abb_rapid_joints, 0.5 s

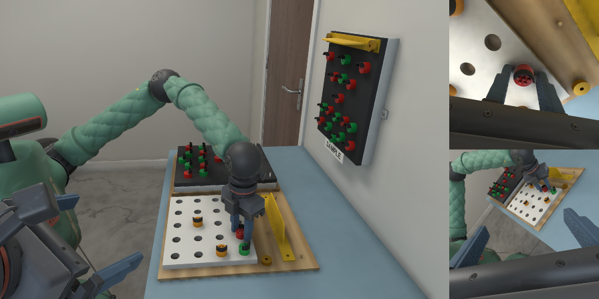R joints 64 101 -24 104 153 -77 -15, 492 -568 310, 43 81 -40, 73 -57 -37, 110. L joints 126 -1 -111 79 -51 79 -76, 727 -258 39, 0 0 -100, 57 -82 0, 37. Torso joints 270. Base. Camera 617 -887 561, 9 91 -41, 99 -10 1
T_ROB_R: MoveAbsJ [64.1,100.7,-23.9,104.2,153.2,-77.1,-14.8], vmax, fine, tool0;
T_ROB_R: g_MoveTo 110.0;
T_ROB_L: MoveAbsJ [125.6,-0.8,-111.2,79.2,-50.7,78.7,-76.2], vmax, fine, tool0;
T_ROB_L: g_MoveTo 37.2;
Set_torso [270.2];
Set_base [0.0,0.0,0.0];

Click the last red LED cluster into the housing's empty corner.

T_ROB_R: MoveAbsJ [64.2,100.8,-24.0,104.2,153.3,-77.0,-14.9], vmax, fine, tool0;
T_ROB_L: MoveAbsJ [125.7,-0.9,-111.3,79.0,-50.5,78.8,-76.4], vmax, fine, tool0;
T_ROB_L: g_MoveTo 14.2;
